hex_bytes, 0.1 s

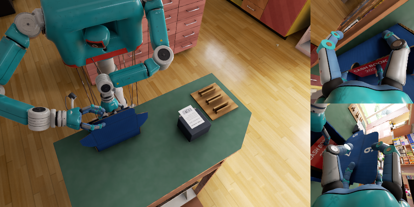R -208 695 429, 92 34 22, 33 -30 -89, 60, tips 0 -37 123, 36 0 123, 0 37 123, -36 0 123. L -206 883 550, 4 98 -20, 78 9 62, 110, tips 0 62 123, 61 0 123, 0 -62 123, -65 0 122. Base. Camera 918, 1 81 59, 100 -1 0

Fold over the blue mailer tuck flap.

7DF7AC7EE7B67575F4852800800800800800800800800800800800800800800800800800800233800800800800800800800800800812800801800800800
